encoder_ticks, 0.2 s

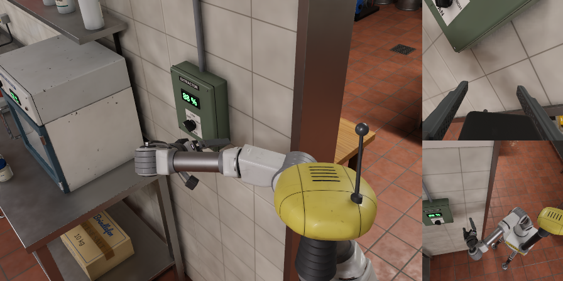R joints -59 25 18 76 -66 108 57, 358 353 1313, 70 -57 -44, -10 -68 72, 80. Torso joints 315. Camera -528 244 2026, 79 11 -60, 8 -99 -7
1379,2330,2251,2912,1298,3275,2698,80,315

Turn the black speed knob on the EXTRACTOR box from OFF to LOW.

1329,2448,2192,2815,1201,3274,2665,80,314
